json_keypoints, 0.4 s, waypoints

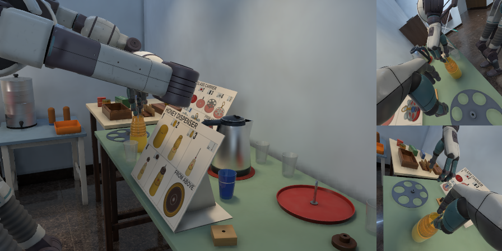R 462 404 189, 2 5 -100, 59 80 5, 6, tips 21 39 153, 24 78 155, 9 54 90. L 490 595 229, 1 0 -100, -25 97 0, 74, tips 21 -11 153, 30 -105 155, 5 -106 155. Base. Camera 274 -1059 534, 27 92 -27, 96 -28 2
{"right": {"points": [459.5, 398.5, 309.2, 454.6, 393.4, 188.7, 470.3, 414.6, 190.0], "thumb": [21.2, 39.2, 152.8], "index": [23.6, 78.2, 155.0], "middle": [8.6, 53.8, 89.7]}, "left": {"points": [489.5, 594.5, 349.5, 478.2, 640.0, 229.4, 502.0, 549.1, 229.5], "thumb": [21.3, -11.1, 153.2], "index": [30.2, -104.9, 154.8], "middle": [5.3, -105.8, 154.6]}, "base": [0.0, 0.0, 0.000]}

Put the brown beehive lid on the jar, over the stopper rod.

{"right": {"points": [458.8, 398.1, 363.9, 451.0, 389.0, 243.1, 472.6, 418.2, 245.0], "thumb": [21.2, 31.9, 153.3], "index": [22.8, 84.7, 155.2], "middle": [8.6, 53.8, 92.6]}, "left": {"points": [489.4, 594.5, 349.6, 478.1, 640.2, 229.6, 502.0, 548.9, 229.7], "thumb": [21.5, -10.8, 153.2], "index": [30.2, -105.1, 154.9], "middle": [5.3, -105.9, 154.6]}, "base": [-0.1, 0.0, 0.000]}
